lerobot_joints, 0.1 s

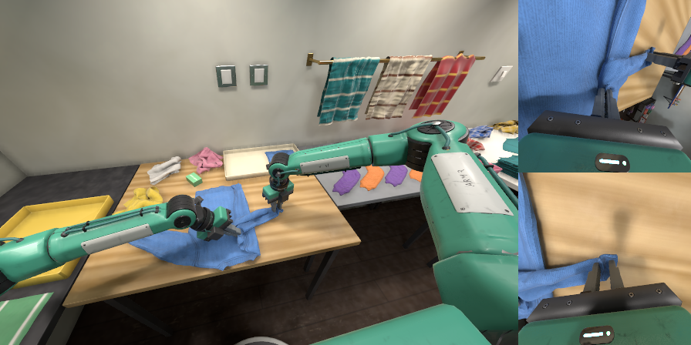R joints 99 38 -116 103 -88 68 45, 573 -182 795, 0 0 -100, 31 -95 0, 17. L joints 70 38 -87 117 78 -48 79, 483 -10 811, 5 -65 -76, 5 -76 65, 3. Torso joints 538. Base. Head -12 38. Camera 138 -18 1341, 77 -16 -62, -21 -98 0
{"right_j1.pos": 99.1, "right_j2.pos": 37.5, "right_j3.pos": -116.3, "right_j4.pos": 102.8, "right_j5.pos": -87.7, "right_j6.pos": 67.9, "right_j7.pos": 45.0, "right_grip.pos": 16, "left_j1.pos": 69.8, "left_j2.pos": 38.3, "left_j3.pos": -87.1, "left_j4.pos": 116.8, "left_j5.pos": 77.8, "left_j6.pos": -48.4, "left_j7.pos": 79.4, "left_grip.pos": 3, "t1.pos": 538.3, "forward.pos": 0.0, "left.pos": 0.0, "turn_left.pos": 0.0, "pan.pos": -11.9, "tilt.pos": 38.4}

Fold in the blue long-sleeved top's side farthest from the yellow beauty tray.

{"right_j1.pos": 98.7, "right_j2.pos": 36.9, "right_j3.pos": -116.5, "right_j4.pos": 102.6, "right_j5.pos": -87.5, "right_j6.pos": 68.2, "right_j7.pos": 45.3, "right_grip.pos": 10, "left_j1.pos": 69.8, "left_j2.pos": 38.3, "left_j3.pos": -87.0, "left_j4.pos": 116.8, "left_j5.pos": 77.9, "left_j6.pos": -48.4, "left_j7.pos": 79.3, "left_grip.pos": 1, "t1.pos": 537.9, "forward.pos": 0.0, "left.pos": 0.1, "turn_left.pos": 0.0, "pan.pos": -11.9, "tilt.pos": 38.4}
